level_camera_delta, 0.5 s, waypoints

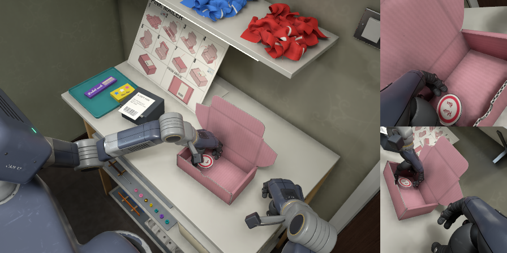R 237 769 407, -1 98 20, 2 -20 98, 32, tips 15 23 124, 24 70 126, 6 70 125, -10 40 67, -22 39 59. L 89 894 630, 1 100 0, -87 1 -48, 61, tips 15 -8 124, 24 -85 126, 6 -85 125, -10 -40 62, -21 -39 58. Base. Camera 925, 3 76 65, 100 -4 0

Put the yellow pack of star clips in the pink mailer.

R500500500500500500499t500500500m501500500r500500501l500500500 L490420499500497500500t500499500i500499500m500500500r500500504l500500501 B500500500
